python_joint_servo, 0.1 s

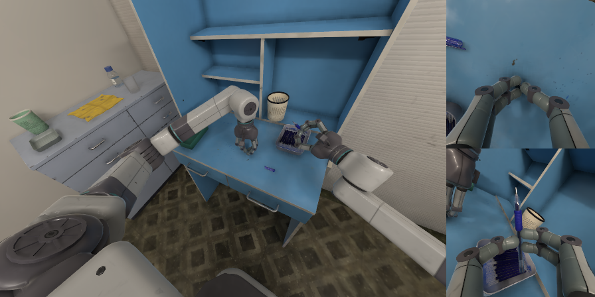R joints 63 29 -72 95 -2 -6 107, 713 85 121, 57 82 -10, 68 -40 61, 1, tips 0 -11 129, 12 8 130, -12 8 130. L joints 68 46 -48 89 -116 102 133, 615 261 18, 0 0 -100, -20 98 0, 0, tips 0 8 145, 12 -7 147, -12 -5 146. Torso joints 135. Camera 224 49 536, 50 45 -74, 52 -84 -15
right.servo_j([1.099, 0.514, -1.249, 1.661, -0.029, -0.108, 1.871])
right.gripper.move(0.001)
right.move_thumb(0.000, -0.011, 0.129)
right.move_index(0.012, 0.008, 0.130)
right.move_middle(-0.012, 0.008, 0.130)
left.servo_j([1.194, 0.794, -0.833, 1.561, -2.027, 1.773, 2.326])
left.gripper.move(0.000)
left.move_thumb(0.000, 0.008, 0.145)
left.move_index(0.012, -0.007, 0.147)
left.move_middle(-0.012, -0.005, 0.146)
torso.move(0.135)

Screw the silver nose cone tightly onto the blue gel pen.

right.gripper.move(0.000)
right.move_thumb(0.000, 0.004, 0.119)
right.move_index(0.012, -0.004, 0.122)
right.move_middle(-0.012, -0.006, 0.121)
left.servo_j([1.196, 0.794, -0.833, 1.561, -2.026, 1.775, 2.327])
left.move_thumb(0.000, 0.006, 0.144)
left.move_index(0.012, -0.003, 0.146)
left.move_middle(-0.012, -0.004, 0.146)
